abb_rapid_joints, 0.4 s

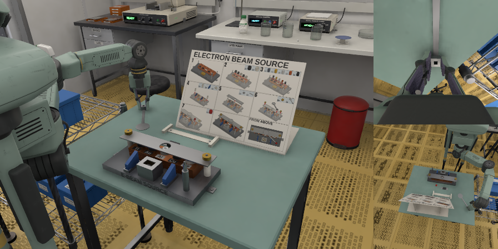R joints -54 105 96 73 74 88 -55, 813 188 21, 0 0 -100, -61 79 0, 20. Torso joints 617. Base. Camera -97 -651 595, 72 49 -49, 54 -84 -5
MoveAbsJ [-54.3,105.0,96.3,72.6,73.9,88.5,-55.0], vmax, fine, tool0;
g_MoveTo 20.2;
Set_torso [617.4];
Set_base [0.0,0.0,0.0];

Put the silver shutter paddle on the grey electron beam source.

MoveAbsJ [-55.7,107.9,93.2,76.1,72.0,91.0,-50.3], vmax, fine, tool0;
g_MoveTo 10.4;
